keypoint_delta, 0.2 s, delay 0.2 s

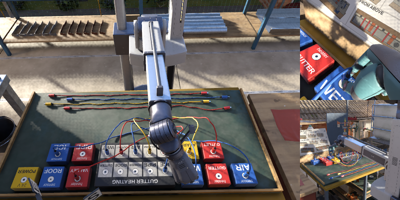R 151 763 289, 29 94 20, 36 8 -93, 0, tips 16 40 121, 17 62 122, 7 33 70, -8 29 64, -17 31 56. Base. Camera 849, 0 77 64, 100 0 0

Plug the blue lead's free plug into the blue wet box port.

R498503507504501490504499490t503523489i503476492m500500500r500500499l500500501 B500500500
